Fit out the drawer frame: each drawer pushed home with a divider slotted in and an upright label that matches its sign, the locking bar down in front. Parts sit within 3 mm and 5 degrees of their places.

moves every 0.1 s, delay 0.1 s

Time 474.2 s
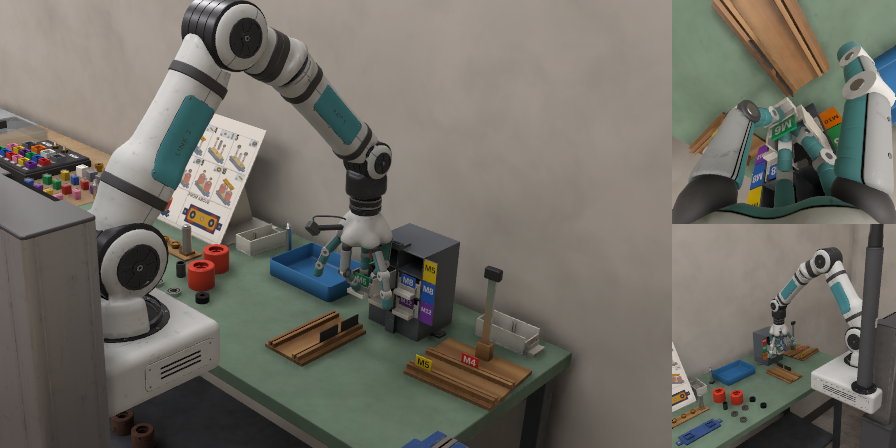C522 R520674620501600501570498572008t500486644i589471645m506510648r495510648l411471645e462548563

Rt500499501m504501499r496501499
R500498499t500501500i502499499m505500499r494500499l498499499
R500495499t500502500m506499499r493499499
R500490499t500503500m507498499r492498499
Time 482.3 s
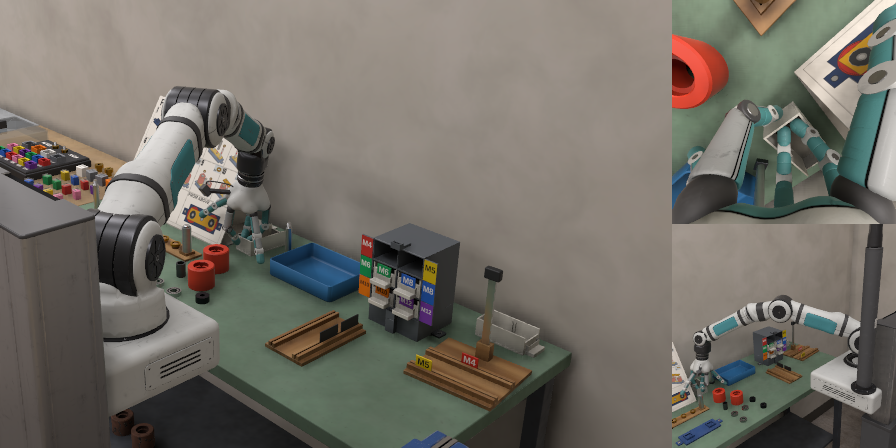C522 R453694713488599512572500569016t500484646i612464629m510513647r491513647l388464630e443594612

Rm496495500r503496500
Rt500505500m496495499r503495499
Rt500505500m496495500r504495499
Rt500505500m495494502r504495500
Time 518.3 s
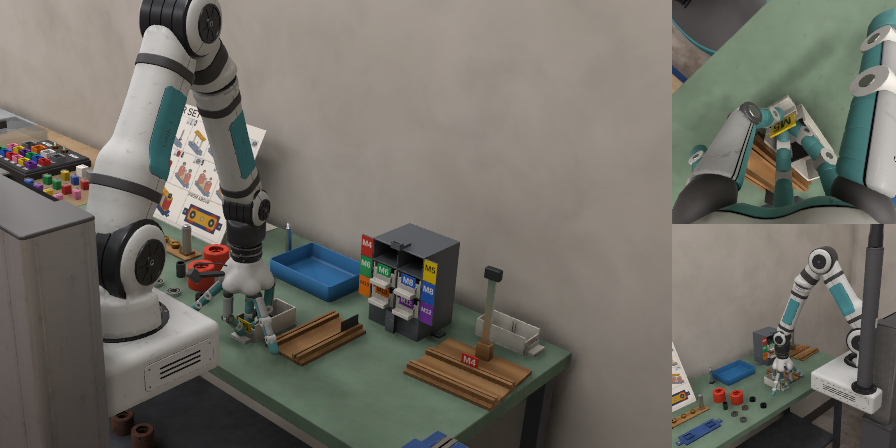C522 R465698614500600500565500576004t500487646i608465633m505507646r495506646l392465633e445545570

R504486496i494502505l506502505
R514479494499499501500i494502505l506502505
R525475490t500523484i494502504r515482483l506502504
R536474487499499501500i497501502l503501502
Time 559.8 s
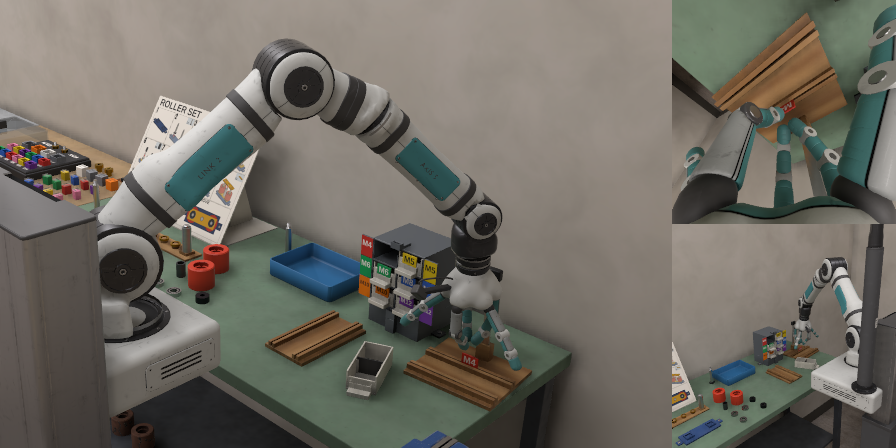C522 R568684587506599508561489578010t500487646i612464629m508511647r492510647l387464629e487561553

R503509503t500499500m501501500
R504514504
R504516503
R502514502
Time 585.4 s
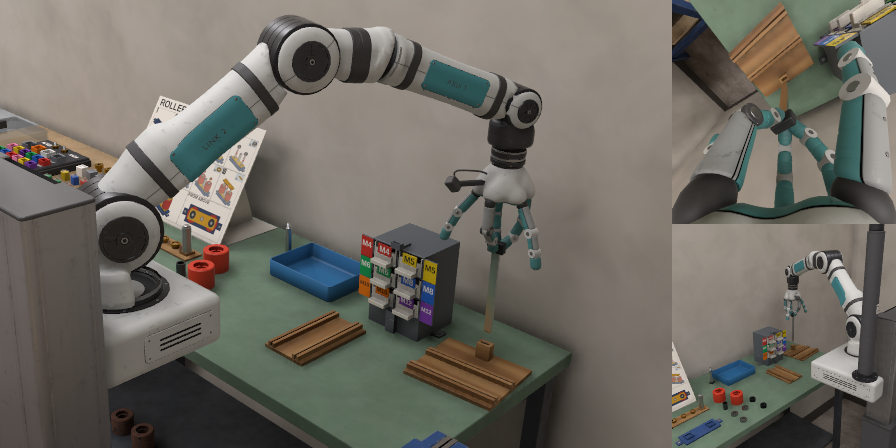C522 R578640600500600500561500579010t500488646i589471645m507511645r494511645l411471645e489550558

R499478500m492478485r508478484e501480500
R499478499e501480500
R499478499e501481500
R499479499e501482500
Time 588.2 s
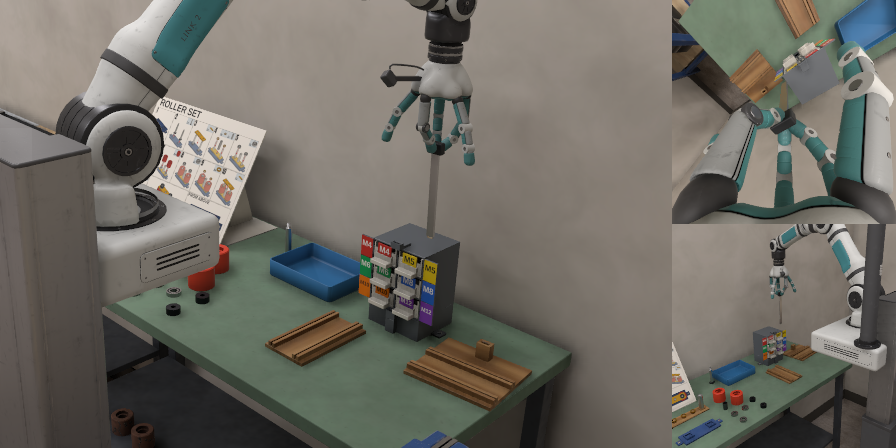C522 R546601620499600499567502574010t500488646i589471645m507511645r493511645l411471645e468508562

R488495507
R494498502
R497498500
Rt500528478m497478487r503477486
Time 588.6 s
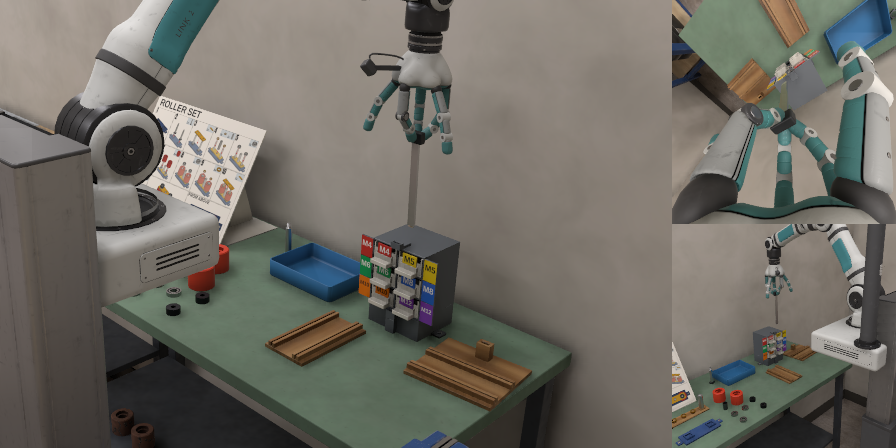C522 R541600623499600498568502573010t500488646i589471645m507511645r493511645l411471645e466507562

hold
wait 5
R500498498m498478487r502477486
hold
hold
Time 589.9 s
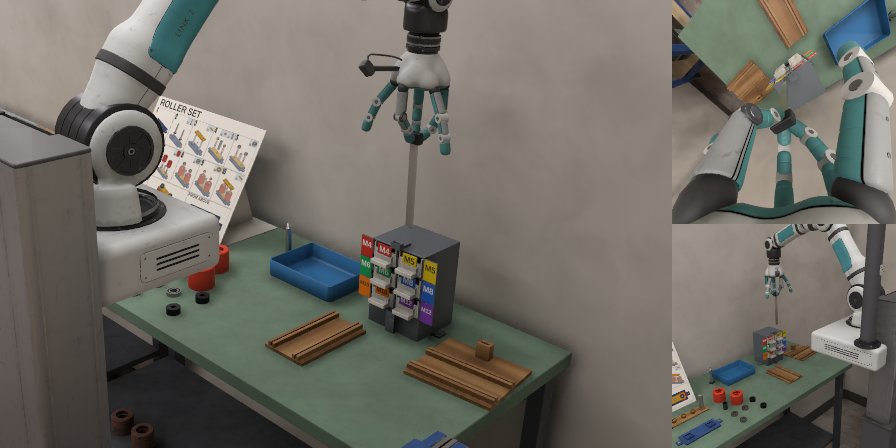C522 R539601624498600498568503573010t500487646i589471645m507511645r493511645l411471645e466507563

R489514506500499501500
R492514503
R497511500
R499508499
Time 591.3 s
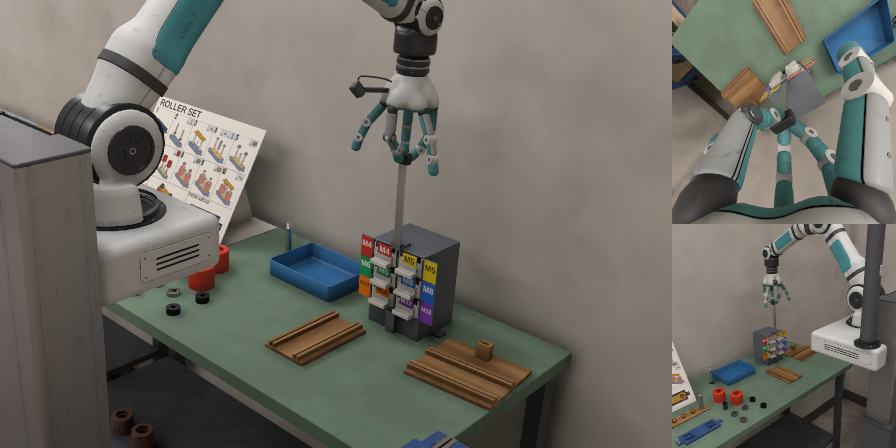C522 R536611626497600498567504574010t500487646i589471645m507511645r493511645l411471645e467509565

R500520499
R499528499
R499531499t500529477m501478488r499477487
R499531498
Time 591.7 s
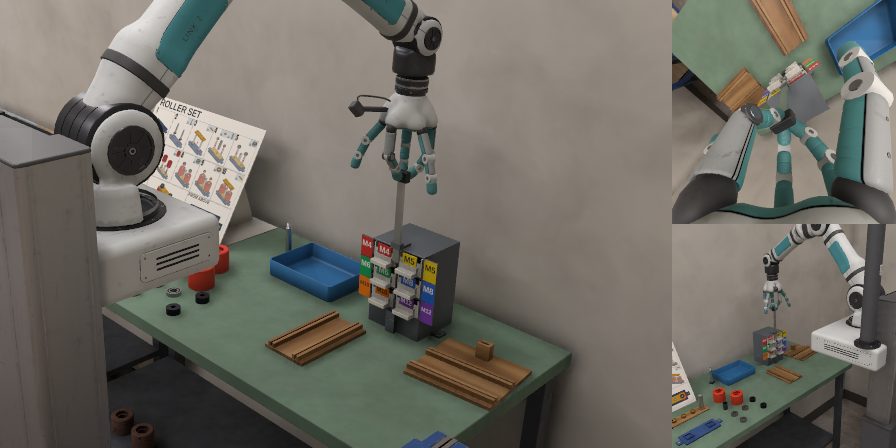C522 R536623626497600498567504574010t500487646i589471645m507511645r493511645l411471645e470512568

R500530498
R500530498
R499530498
R499529498
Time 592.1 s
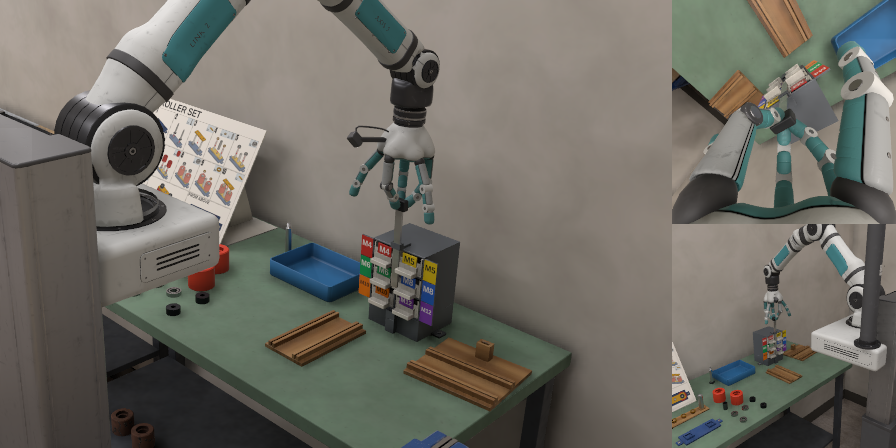C522 R536637626497600498567504574010t500487646i589471645m507511645r492510645l411471645e474517571

R499524498
R499517498
R499512498m502478489r498477488
R499510498
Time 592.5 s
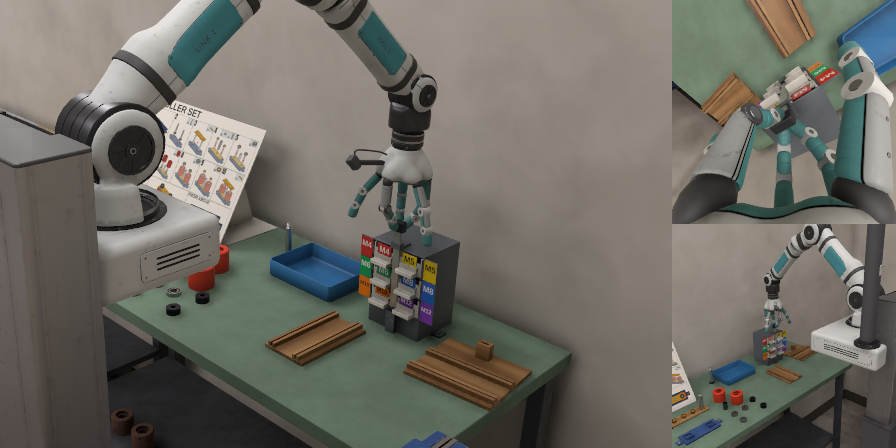C522 R536646626497600498567504574010t500487646i589471645m507511645r492511645l411471645e477521573

R499508498
R499507498
R499506498
R499505498
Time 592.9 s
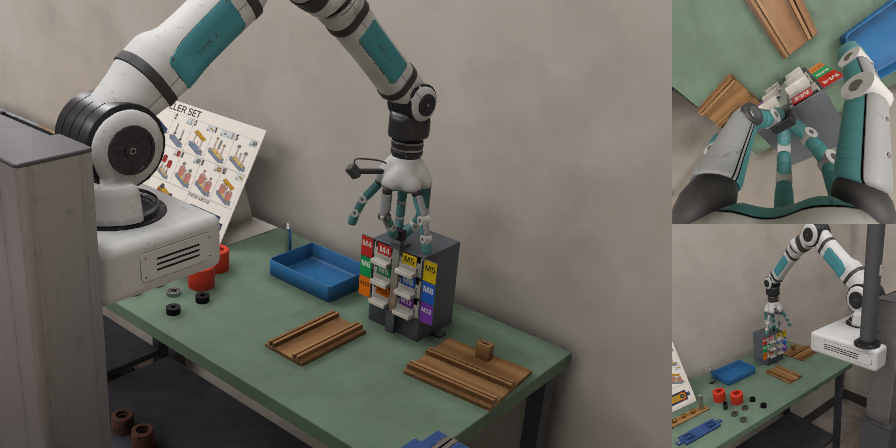C522 R536649626497600498567504574010t500487646i589471645m508511645r492511645l411471645e478523575

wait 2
Rt500523484m499484492r501483491
Rt500508496m500494498r500494498
Rt500499500m501500500r499500500
Rm501500500r499500500
Rt500500499r499500499
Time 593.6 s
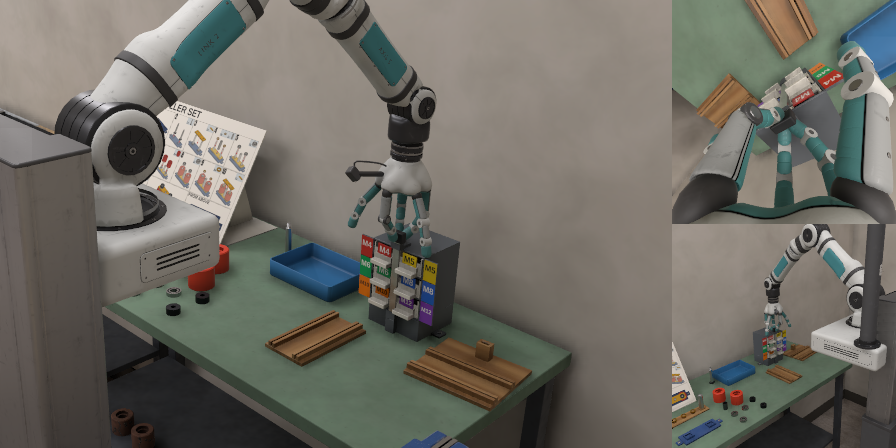C522 R536650626497600498567503574012t500486647i589471645m507512646r492512646l411471645e478523575

Rt500500499m501500499
Rt500497499m502501499r498501499
Rt500492500i508497496m506505500r495505500l492498496
Rt500489500i515495491m509509500r491509500l487496492
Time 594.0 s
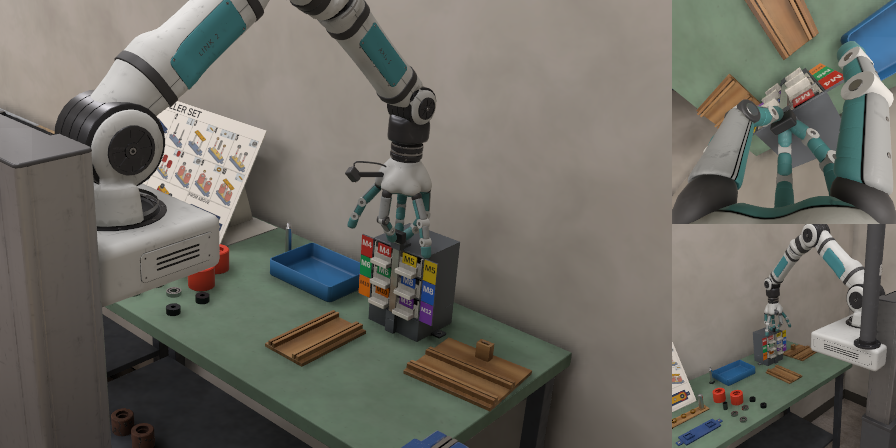C522 R536650626497600498567504574017t500484646i589471645m509514645r491514645l411471645e478523575

Rt500488501i516495490m510512501r490511501l487496492
Rt500489501i513496491m508511501r492510501l487496491
R500499499t500489501i510497492m506509501r494509501l490497492
Rt500489500m506508501r494509501l491497493
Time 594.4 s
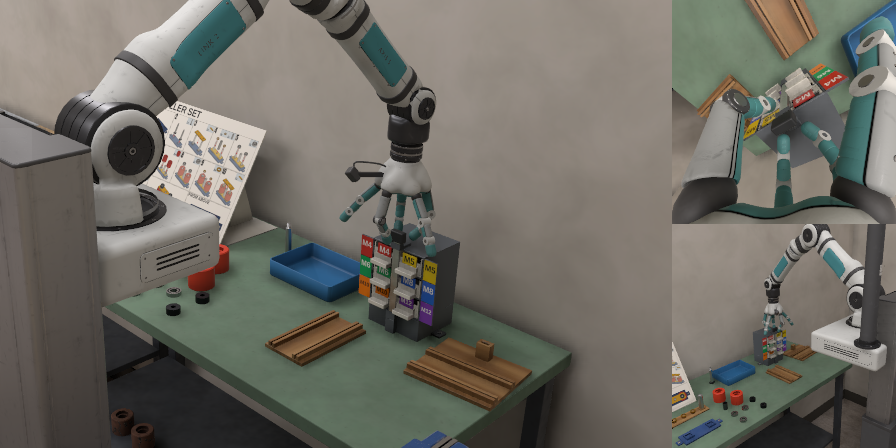C522 R536650626497600498567504574048t500469647i607465634m519526646r481525646l395466635e478523575

Rt500489499i504499496m506509500r494509500l494498495
Rt500489500i502499498m507509500r493509500
Rt500492500r495507500
Rl499499498
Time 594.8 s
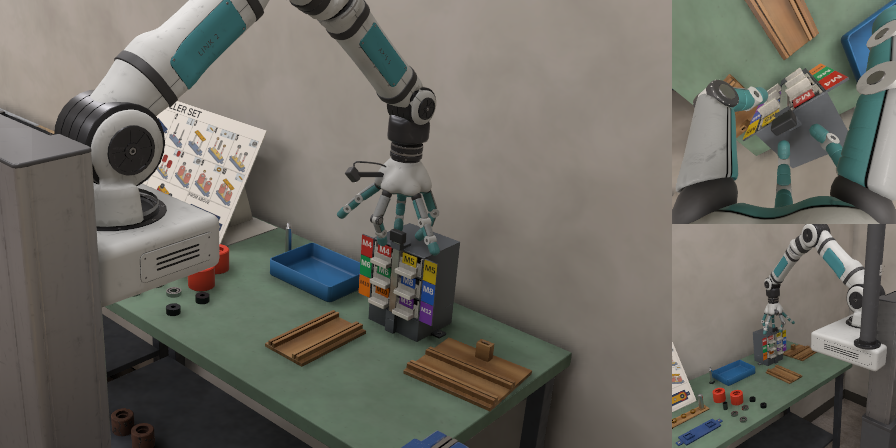C522 R536650626497600498567504574074t500455647i612464629m527536647r474536647l389464631e478523575

hold
Rm500501500l497499497
Rl498500498
R500498499
R499492499l497499498
R498486497l498499498
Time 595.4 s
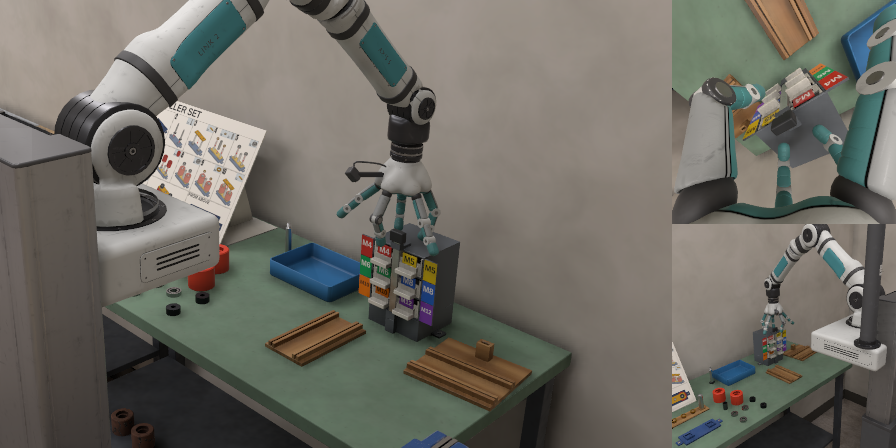C522 R536650626497600498567504574080t500452647i613463629m528539647r472539647l391465633e478523575

R493479492l496499496
R486474485l498499498
R476474475500500499500
R469477467501501499500
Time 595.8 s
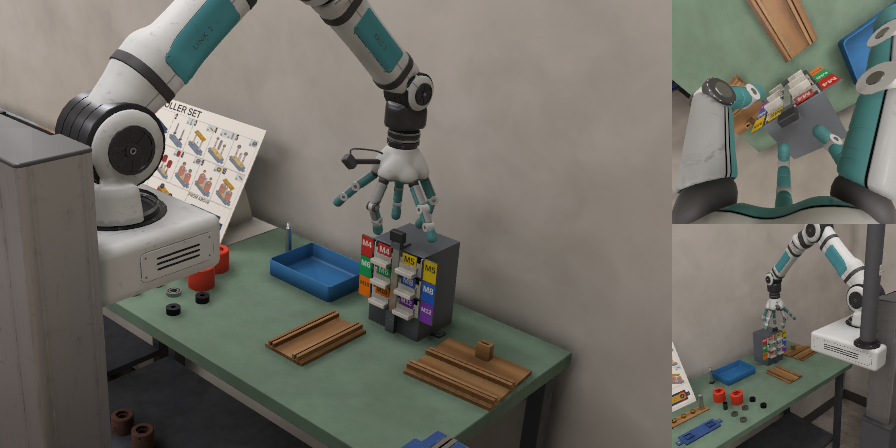C522 R533642623497600498567503574080t500452647i613463629m528539647r472539647l388464630e474516571

R467479465501501499500
R470482469500501499500
R480488479500500499500
R489493488
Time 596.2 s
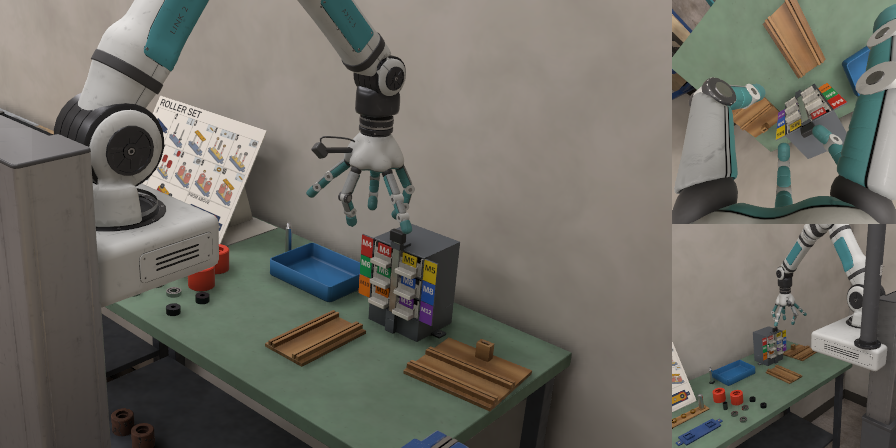C522 R520633608500600499568501573080t500452647i613463629m528539647r472539647l387463629e462503559

R495497493
R497498496
hold
hold
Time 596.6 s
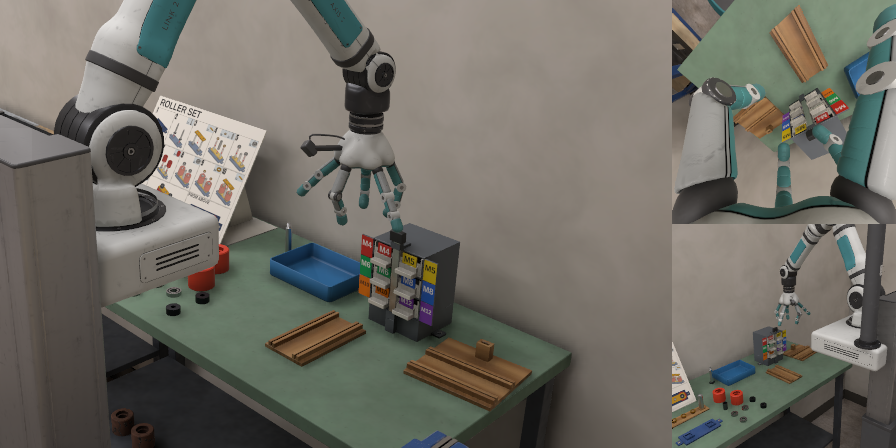C522 R517631605500600499568501573080t500452647i613463629m528539647r472539647l387463629e458501556

hold
hold
hold
hold
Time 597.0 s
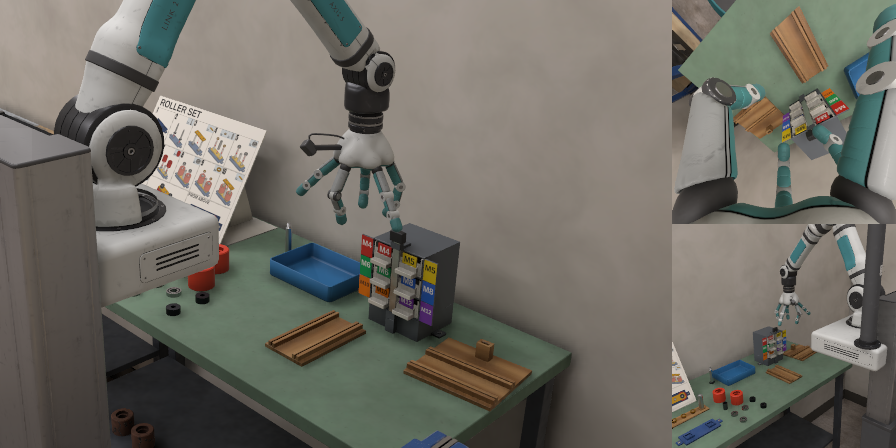C522 R517631605500600499568501573080t500452647i613463629m528539647r472539647l387463629e458501556

hold
hold
hold
hold
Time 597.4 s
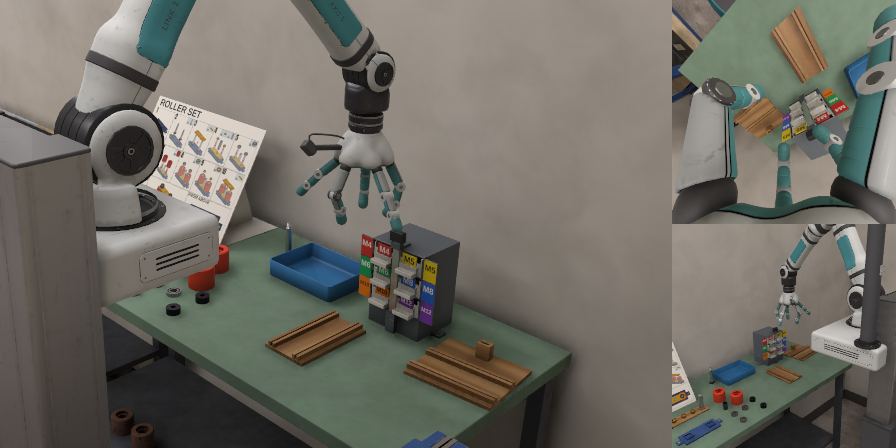C522 R517631605500600499568501573080t500452647i613463629m528539647r472539647l387463629e458501556

done
